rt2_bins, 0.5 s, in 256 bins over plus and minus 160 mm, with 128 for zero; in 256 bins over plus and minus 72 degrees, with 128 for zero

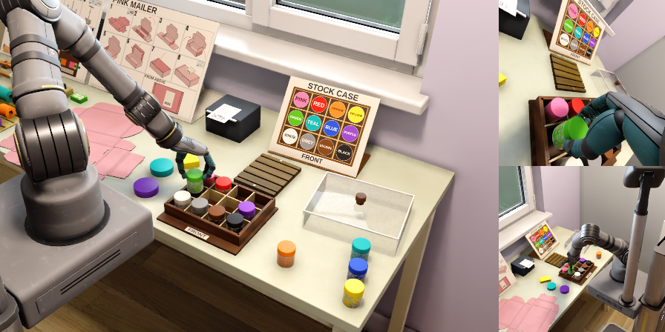R 421 35 83, -1 -1 -100, 71 -71 0, 33, tips 13 16 104, 18 61 105, 3 61 105. Base. Camera -359 -742 894, 64 50 -58, 63 -78 2

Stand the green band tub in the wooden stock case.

0 128 128 104 128 128 128 198 128 128 128 128 128 128 128 128 128 128 128 128
